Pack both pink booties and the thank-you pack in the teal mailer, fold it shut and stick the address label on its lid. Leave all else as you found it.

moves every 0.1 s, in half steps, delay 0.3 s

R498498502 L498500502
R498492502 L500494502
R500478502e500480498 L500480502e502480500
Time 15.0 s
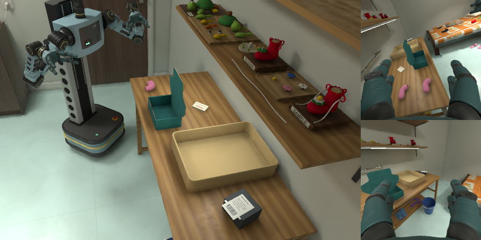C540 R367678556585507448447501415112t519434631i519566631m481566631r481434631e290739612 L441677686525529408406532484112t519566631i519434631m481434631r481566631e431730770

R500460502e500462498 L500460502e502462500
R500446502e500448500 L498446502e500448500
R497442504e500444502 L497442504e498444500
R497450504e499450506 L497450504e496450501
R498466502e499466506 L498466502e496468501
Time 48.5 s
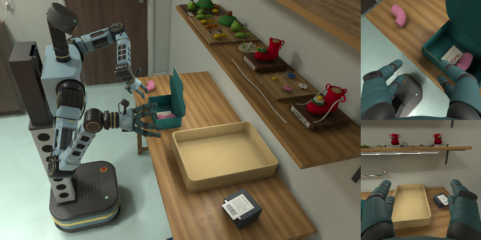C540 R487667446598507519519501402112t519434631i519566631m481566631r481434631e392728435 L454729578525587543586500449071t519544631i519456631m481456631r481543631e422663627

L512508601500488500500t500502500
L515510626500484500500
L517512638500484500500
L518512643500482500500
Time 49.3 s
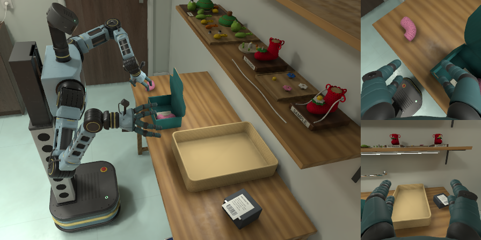C540 R487667446598507519519501402112t519434631i519566631m481566631r481434631e392728435 L458731606520587545592500460076t519546631i519454631m481454631r481546631e409665645

L517542638502480500500e454520537
L517556626500482500500e465522527
L513570599500486500500e481530517
L510574568502490498500e494534509
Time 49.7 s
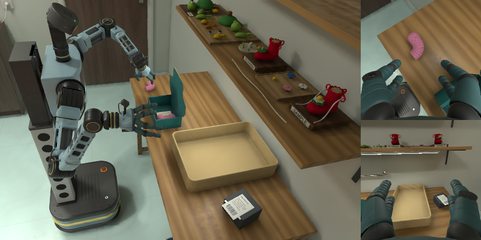C540 R487667446598507519519501402112t519434631i519566631m481566631r481434631e392728435 L461735628515587547595500470076t519546631i519454631m481453631r481546631e400668654

L504558539e502526502
hold
L499514506
hold
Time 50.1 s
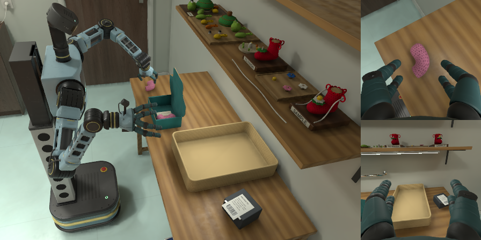C540 R487667446598507519519501402112t519434631i519566631m481566631r481434631e392728435 L463746642512587548597500476076t519546631i519454631m481453631r481546631e397672656

hold
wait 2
L500500500
hold
L500498498
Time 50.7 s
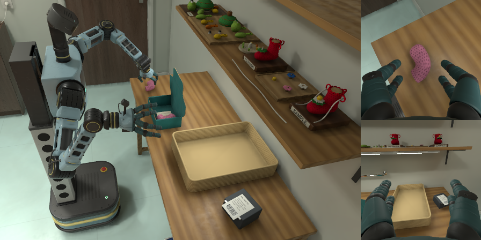C540 R487667446598507519519501402112t519434631i519566631m481566631r481434631e392728435 L463748642512586549597500476076t519546631i519454631m481453631r481546631e398673656

hold
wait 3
L499522518498504500500m500501500
L499544532498508500500
L500566540
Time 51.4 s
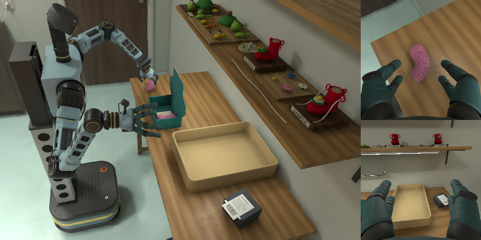C540 R487667446598507519519501402112t519434631i519566631m481566631r481434631e392728435 L464748642512586549597500476076t519546631i519454631m481453631r481546631e398673656

L500572536
L502564525
L501550516500502500500
L499532508
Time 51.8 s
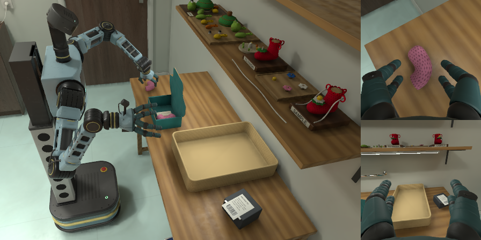C540 R487667446598507519519501402112t519434631i519566631m481566631r481434631e392728435 L464756647513587548596500473076t519546631i519454631m481454631r481546631e397676657

hold
hold
hold
hold
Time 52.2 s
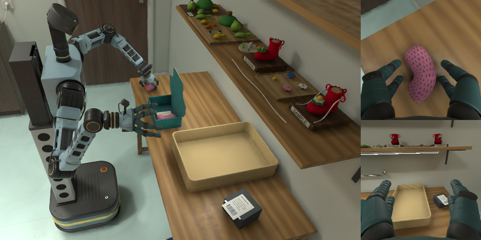C540 R487667446598507519519501402112t519434631i519566631m481566631r481434631e392728435 L464762649513587548596500472076t519546631i519454631m481454631r481546631e398679656

Lt500494500i500506500m500507500r500494500
Lt500488500i500512500m500513500r500487500
Lt500488500i500512500m500513500
Lt500488500i500512500m500512500r500488500
Lt500488500i500512500m500512500r500488500
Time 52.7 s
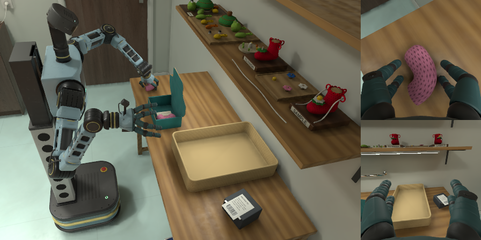C540 R487667446598507519519501402112t519434631i519566631m481566631r481434631e392728435 L464762649514587548596500472067t519541631i519458631m481459631r481542631e398679656

Lt500488500i500512500m500512500r500488500
Lt500488500i500512500m500512500r500488500
Lt500488500i500512500m500512500r500488500
Lt500495500i500511500m500505500r500490500
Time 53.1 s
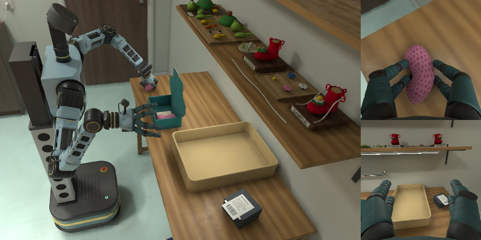C540 R487667446598507519519501402112t519434631i519566631m481566631r481434631e392728435 L464762649514587548596500472038t519526631i519472631m481473631r481528631e398679656

Lt500495500i500506500m500505500r500495500
Lt500499500i500502500m500501500r500499500
Lt500494499i500506498m500508498r500494498
Lt500493498i500509497m500510497r500490497
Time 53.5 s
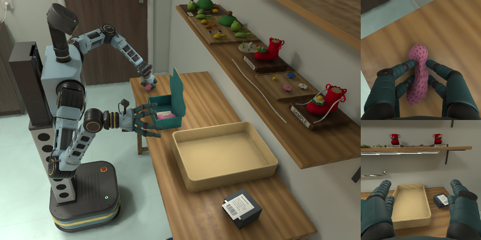C540 R487667446598507519519501402112t519434631i519566631m481566631r481434631e392728435 L464762649514587548596500472017t519517631i519483631m481482631r481518631e398679656

Lm500509497r500491497
R497500504t500506500i500494500m500494500r500506500 L500496500m500505499
R503508519495492505500t500512500i500488500m500488500r500512500 L500478500i500501500m500501500r500499500
R511516536488484510500t500512500 L500456498500504500500
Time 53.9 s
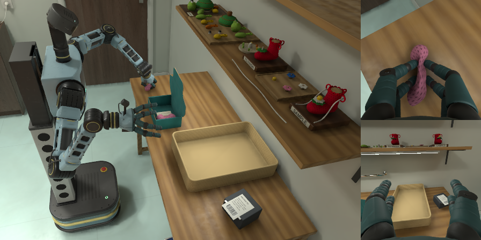C540 R487667446598507519519501402112t519434631i519566631m481566631r481434631e392728435 L464762649514587548596500472005t519511630i519489630m481489629r481511629e398679656

R517526557481476517500t500511500i500489500m500489500r500511500 L502430488500516500500
R523534570476470523500t500511500i500489500m500489500r500511500 L507416471500528500500
R526538581474466526500t500511500i500489500m500489500r500511500 L517418446500540500500t500499500m500500501r500499500e490458502
R527540585472464526500t500511500i500489500m500489500r500511500 L524430423500546500500t500500501i500499500r500501500
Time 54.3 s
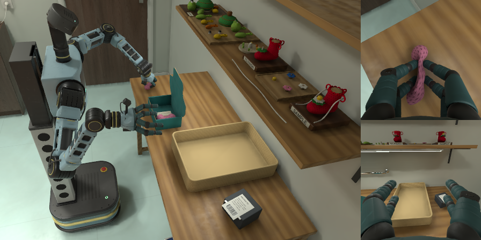C540 R488669451596512524525498403091t519447631i519554631m481554631r481446631e393726433 L465757648515587547596500470006t519511630i519489630m481489630r481512630e396677657

R527542585471464528500t500511500i500489500m500489500r500511500 L531446404500550500500m500499500
R527542587472464526500t500511500i500489500m500489500r500511500 L535456392500552500500
R529542588471464528500t500511500i500489500m500489500r500511500 L536464386500554500500r500500501
R528540590472462526500t500512500i500489500m500489500r500511500 L537470382500554500500
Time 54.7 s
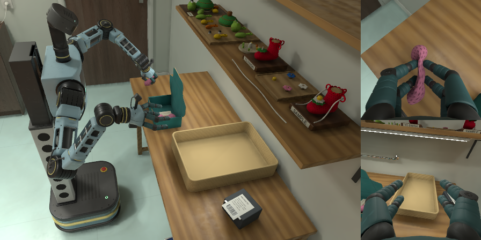C540 R493676464588529538543489410065t519460631i519542632m481542632r481458632e398718427 L468746638525587543587500450007t519511631i519488630m481489631r481513630e396672657

R529540588471462528500t500511499i500488499m500488499r500512499 L537476380498552500500m500500501
R529540588472464526500t500506499i500493499m500493499r500507499 L539480379498552500500i500500501
R529540588472464526500t500504500i500494500m500494500r500506500 L540482377498552498500e552486453
R529540588472464526500t500501500i500498500m500498500r500502500 L542484377498554498500
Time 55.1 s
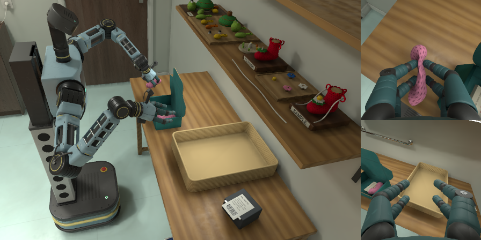C540 R497683477573548548561483423039t519474631i519529632m481529632r481471632e406705421 L474741620536587535569501428007t519511631i519487630m481488630r481513631e402669652

R529540588472464526500t500505499i500492498m500492498r500508498 L542488377498554498500i500501500
R528540590472464526500t500503499i500496499m500496499r500504499 L541492379498552500500
R528540590472464526500t500507498i500490497m500490497r500510497 L539494393498546500500t500499500
R530540590472464526500t500498501i500501501m500501501r500499501e586350568 L534496410498540500500
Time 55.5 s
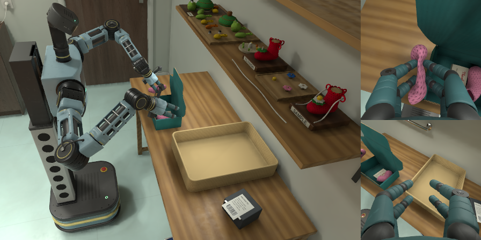C540 R502690491555565552577483439029t519478631i519524631m481524631r481476631e416685419 L481739601544587523546500411008t519511631i519487631m481487631r481513631e411668645

R530540590472464526500e593372590 L522498439498528498500
R530538594474464526500 L511498467m500501500
R529538596474464526500
R529538596474464524500
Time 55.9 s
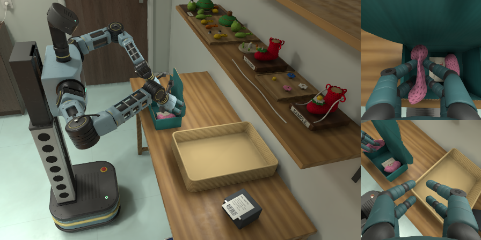C540 R506697504535580549590487458023t519480631i519520630m481520630r481480630e429661428 L487738586548587513525500403007t519511631i519487631m481487631r481513631e417668637

R527536587476466523500 Lr500499500
R521532574481472519500
R512520552488480512500
Li500502500
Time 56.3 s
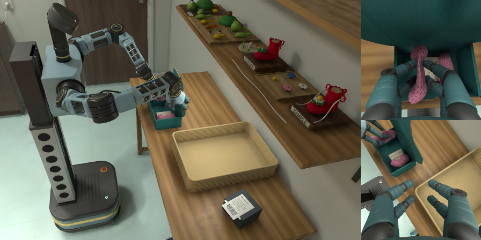C540 R511703517514590541597495477027t519478631i519522631m481522631r481478631e444651446 L488738584549587511523500403007t519510631i519487631m481488631r481513631e417669637

hold
hold
Lt500499500
Lm500501500
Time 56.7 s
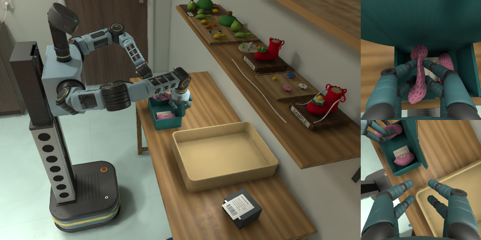C540 R513706524505593537599500485027t519478631i519522631m481522631r481478631e449650455 L488738584549587511523499403006t519511631i519488631m481488631r481513631e417668637

hold
hold
R496498501 Lm500502499r500499499
hold
hold
R496498501 Lm500501500r500499500
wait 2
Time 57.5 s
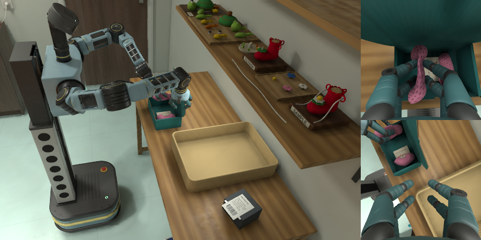C540 R512706524506593537599500485027t519478631i519522631m481522631r481478631e449650455 L488738584549587511523499403006t519510631i519488631m481489631r481512631e417668637

R496498499
R497496493500502500500
R501490478498506498500
R505480454494510497500
R508470426493518495500
R506460398491524493500e460480455
R502452373489532490500e446478443
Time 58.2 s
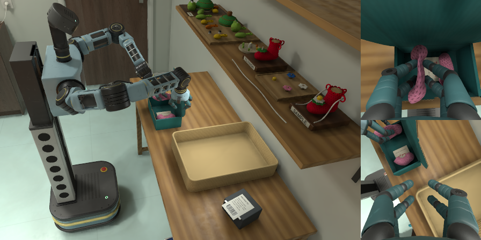C540 R513705521507593536599499483027t519478631i519522631m481522631r481478631e448649454 L488738584549587511523499403006t519510631i519488631m481489631r481512631e417668637

R495450349489536492500e434482433
R485452336491542493500e425494425
R474460332497546495500e418508418
R459472336500546498500e412524415
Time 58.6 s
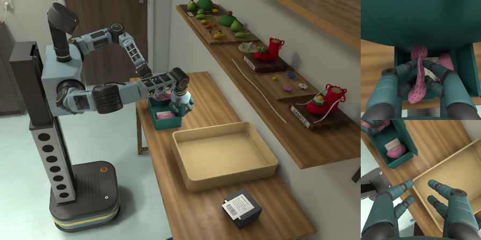C540 R514698504516594530595494469027t519478631i519522631m481522631r481478631e441647445 L488738584549587511523499403006t519510631i519488631m481489631r481512631e417668637

R448490352506544501500e414542418
R440508377509540506500e421564423
R437526413515534508500e436580433
R440540454517526509500e452592446
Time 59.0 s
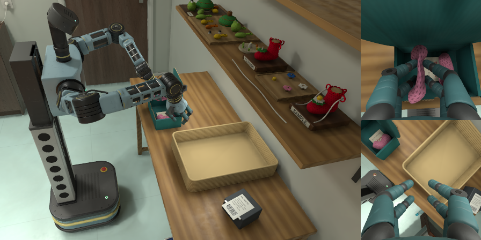C540 R510693478525593526585492447027t519478631i519522631m481522631r481478631e427650431 L488738584549587511523499403006t519510631i519488631m481489631r481512631e417668637

R446546496519518509500e470602459
R452546535519508509500e494604475
R457538570517498507500e516598488
R463526595514490504500e534594503
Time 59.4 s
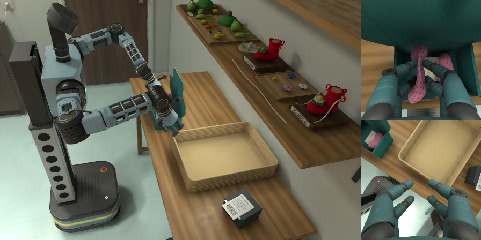C540 R501698467526592530575500434027t519478631i519522631m481522631r481478631e418664421 L488738584549587511523499403006t519510631i519488631m481489631r481512631e417669637

R466514612510482500500e548586516 Le500498498
R469500621507480497500e559572523
R471490621503478494500e562558530
R472482615499478492500e565542537
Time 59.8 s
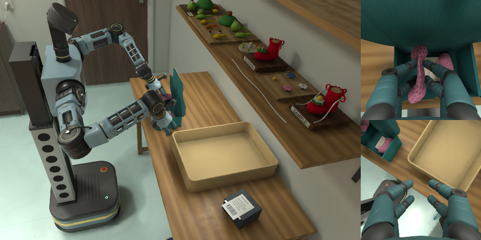C540 R496703479523590538577508436027t519478631i519522631m481522631r481478631e421678421 L488738584549587511523499403006t519510631i519488631m481489631r481512631e417668637

R474478601498478490500e559526536
R476478585498482490500e550514532
R478480565497486491500e538506526
R483484546497490493500e527502518
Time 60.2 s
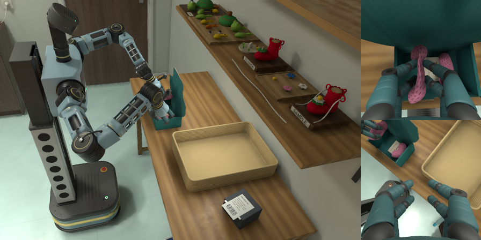C540 R492702496522589541584505445027t519478631i519522631m481522631r481478631e430685426 L488738584549587511523500403006t519510631i519488631m481489631r481512631e417668637

R487490528
hold
R497496508500498498500
hold
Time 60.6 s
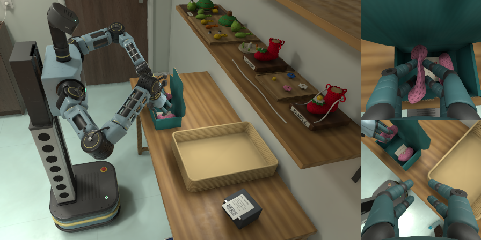C540 R489699505522589541587501451027t519478631i519522631m481522631r481478631e435686429 L488738584549587511523500403006t519510631i519488631m481489631r481512631e417668637

hold
hold
L500524498
L503548496
L503574496502500500500
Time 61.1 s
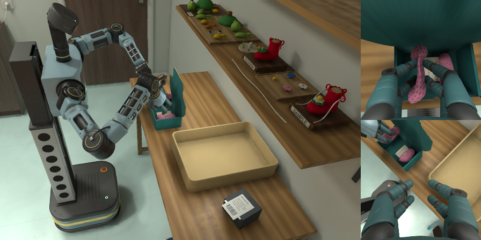C540 R489699506523588541587500452027t519478631i519522631m481522631r481478631e436686429 L488738584549587511523500403006t519510631i519488631m481489631r481512631e417668637

L500588500
L498584502
L498574502
L496556501
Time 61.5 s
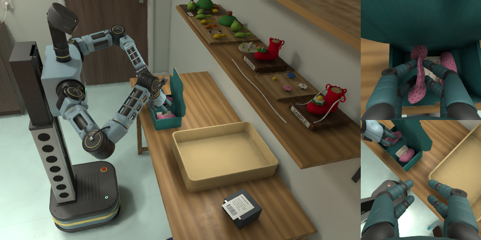C540 R489699506523588541587500452027t519478631i519522631m481522631r481478631e436686429 L489747583548587512523500403006t519510631i519488631m481489631r481512631e419673635

L498542500
L498524502t500505500i500496500m500495500r500504500
Lt500516500i500486500m500485500r500514500
L498502502t500522500i500479500m500478500r500520500
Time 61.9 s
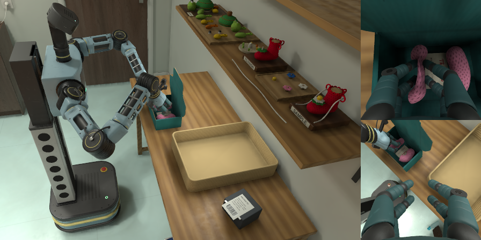C540 R489699506523588541587500452027t519478631i519522631m481522631r481478631e436686429 L489757583549587512523500403006t519510631i519488631m481489631r481512631e421678633

Lt500519499r500521500
Li500488499r500519500
Lr500515499
Lt500501500
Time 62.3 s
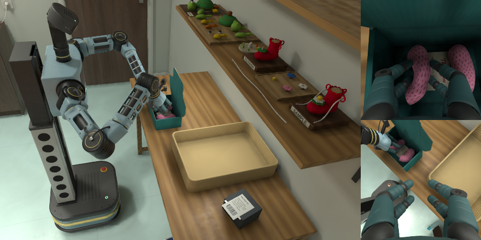C540 R489699506523588541587500452027t519478631i519522631m481522631r481478631e436686429 L489759583549587512523500403042t519530632i519471632m481471632r481526631e421679633

Lr500507500
L498496502r500500501
L498488502r500495501
L498466502r500493501
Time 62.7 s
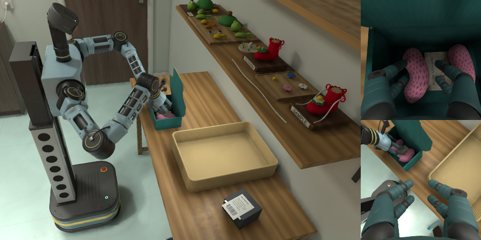C540 R489699506523588541587500452027t519478631i519522631m481522631r481478631e436686429 L489759583549587512523500403052t519534631i519466631m481467631r481540630e421679633

L498440502
L497410506e488448512
L494390511500502500500
L493384521500508502500
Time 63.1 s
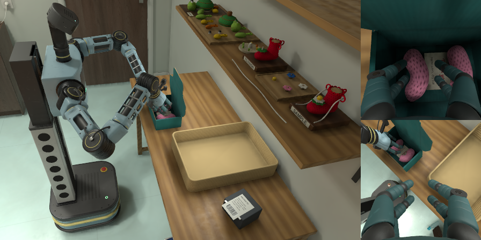C540 R489699506523588541587500452027t519478631i519522631m481522631r481478631e436686429 L489755583549587512522500403052t519534631i519466631m481466631r481535631e420677634

L491392533501516504500
L490406539501528504500
L490422539503540507500t500494500i500506500m500506500r500494500
L490434539505546507500t500488500i500512500m500512500r500488500
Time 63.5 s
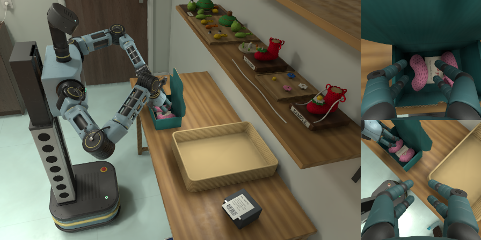C540 R489699506523588541587500452027t519478631i519522631m481522631r481478631e436686429 L488738586549587510519501402052t519534631i519466631m481466631r481534631e416668638

L492440537505550509500t500497500i500502500m500502500r500498500
L492442537505550509500t500495499i500508499m500508498r500492498
L494444538505550509500t500496500i500504500m500504500r500495500
L494448540505550509500t500495500m500505500
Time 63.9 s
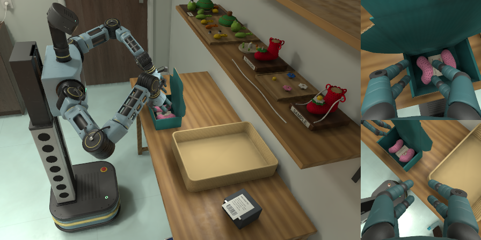C540 R489699506523588541587500452027t519478631i519522631m481522631r481478631e436686429 L487727591547588501497503400037t519526631i519473631m481473631r481527632e409664645

R500500502500498500500 L494450540505550509500t500499500i500501500m500501500r500499500
R510504516498490500500 L498454540505550509500t500494499i500510498m500510498r500490498
R523508532494482501500 L500456538505552507500t500500501i500501500m500501500r500499500
R540514553490470500500 L506462537505552507500t500496499i500506498m500507498r500493498
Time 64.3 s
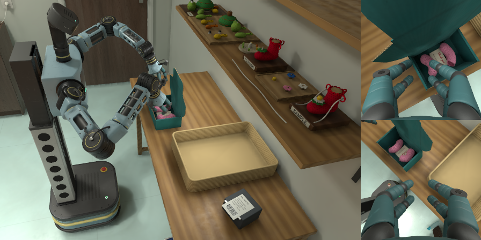C540 R489699506523588541588500452027t519478631i519522631m481522631r481478631e436686429 L486719597541591492471505404030t519523631i519476631m481477631r481523631e404663650

R552518569488462500500 L511468536505552509500t500502501i500497501m500497501r500503501
R559522578486456500500 L517474535505550509500t500501500i500498501m500497501
R560522580486454500500 L519480533505550509500
R560522580486454500500 L523484534505550507500
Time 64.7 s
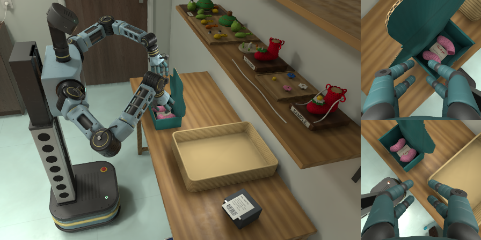C540 R494701512517590540593499463027t519478631i519522631m481522631r481478631e444689437 L487713603534593484446505416023t519520631i519481630m481482630r481518630e402664651

R560522580486454500500 L527490533505550507500
R560522582486454500500 L532494531505552507500
R562524583486452500500 L534498530505552509500
R562524583488452500500 L534500528505550509500
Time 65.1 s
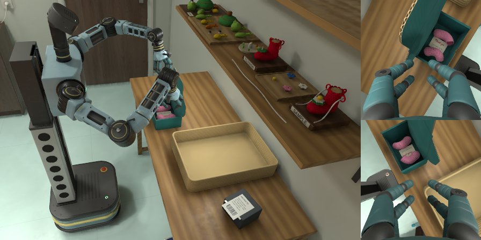C540 R504705524506593536599499487027t519478631i519522631m481522631r481478631e456690454 L490711608525594478426504433027t519522631i519478631m481479631r481521631e406665649

R561522578488454498500 L534502526505550507500
R554520571488460498500 L531502521505544507500
R543514559490466496500 L525502518503538505500
R528510539492478497500 L514500512504524503500
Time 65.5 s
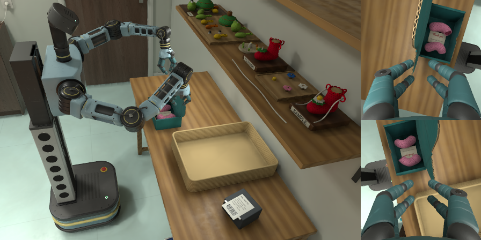C540 R514709537496595530599500513027t519478631i519522631m481522631r481478631e462686473 L496710612514596475410501456027t519522631i519478631m481478631r481521631e413666641

R513504520496488497500 L505500505502514500500
hold
hold
hold
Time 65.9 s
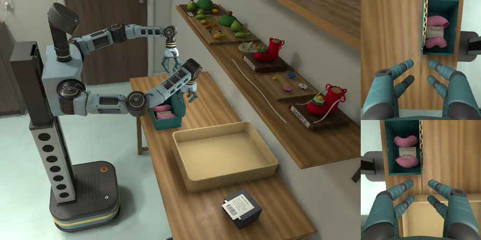C540 R519711544492597525596501527027t519478631i519522631m481522631r481478631e463680488 L499711615507597475404500471027t519522631i519478631m481478631r481521631e419667634

hold
hold
hold
hold
R496498497 L494498499
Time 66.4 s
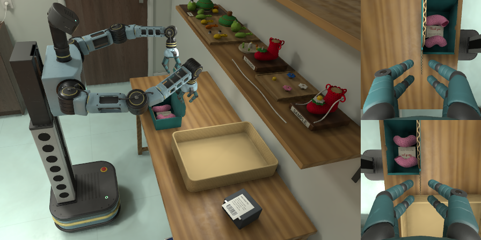C540 R520711544493597525596500528027t519478631i519522631m481522631r481478631e463680488 L499711615507597475404500472027t519522631i519478631m481478631r481521631e419667634

hold
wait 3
R494518501 L497518491
R491538503 L498536488
R491550507 L499548484
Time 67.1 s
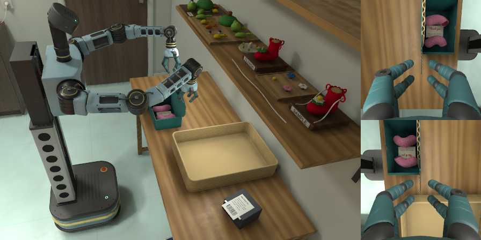C540 R520711544493597525596500528027t519478631i519522631m481522631r481478631e463680488 L499711615507597475404500472027t519522631i519478631m481478631r481521631e419667634

R493550507 L501548484
R495538507 L498536488
R495524503 L497524491
R496512501
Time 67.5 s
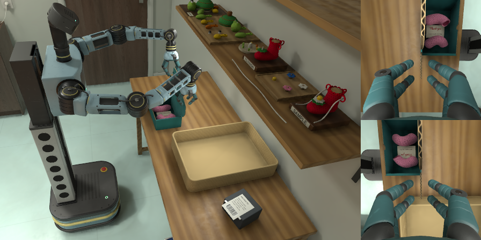C540 R519717545493597525596500528027t519478631i519522631m481522631r481478631e463683487 L499717613507597475404500472027t519522631i519478631m481478631r481521631e419670634

hold
hold
Rt500505500i500495500m500495500r500505500 L498500500t500495500i500505500m500505500r500495500
hold
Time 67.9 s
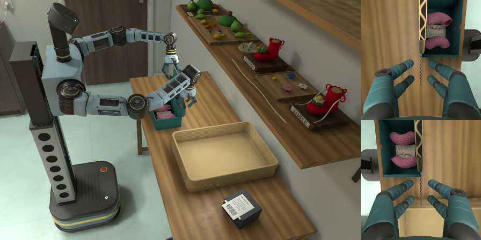C540 R519720546493597525596500528027t519478631i519522631m481522631r481478631e463685487 L500720612507597475404500472027t519522631i519478631m481478631r481521631e419671635

Rt500505500i500495500m500495500r500505500 Lt500495500i500505500m500505500r500495500
Rt500505500i500495500m500495500r500505500 Lt500495500i500505500m500505500r500495500
Rt500505500i500495500m500495500r500505500 Lt500495500i500505500m500505500r500495500
Rt500505500i500495500m500495500r500505500 Lt500495500i500505500m500505500r500495500
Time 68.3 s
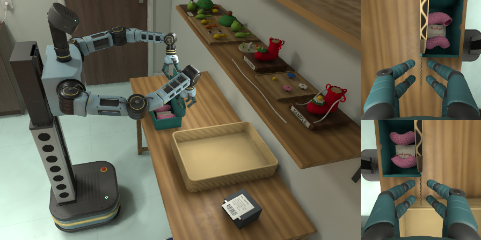C540 R519720546493597525596500528018t519483631i519518631m481518631r481482631e463685487 L500720612507597475404500472019t519517631i519482631m481483631r481517631e419671635

Rt500505500i500495500m500495500r500505500 Lt500495500i500505500m500505500r500495500
Rt500505500i500495500m500495500r500505500 Lt500495500i500505500m500505500r500495500
Rt500505500i500495500m500495500r500505500 Lt500495500i500505500m500505500r500495500
Rt500505500i500495500m500495500r500505500 Lt500495500i500505500m500505500r500495500
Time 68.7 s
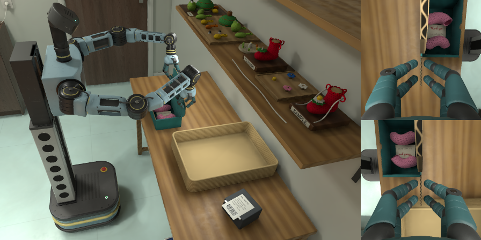C540 R519720546493597525596500528007t519489631i519512631m481512631r481488631e463685487 L500720612507597475404500472008t519512631i519488631m481488631r481512631e419671635

Rt500502500i500495500m500495500r500505500 L496498499500498500500t500495500i500505500m500505500r500495500
R492500499502510500500t500503498i500496498m500496498r500503498 L492498499500490500500t500497499i500504498m500504498r500496498e497492504
R490500498502520500500t500507496i500490495m500491495r500509495 L490500496500480500500t500494497i500510495m500511495r500490495
R484500498500534500500t500511495i500485492m500485492r500514492 L487500494500468500500t500490494i500516491m500516491r500485491
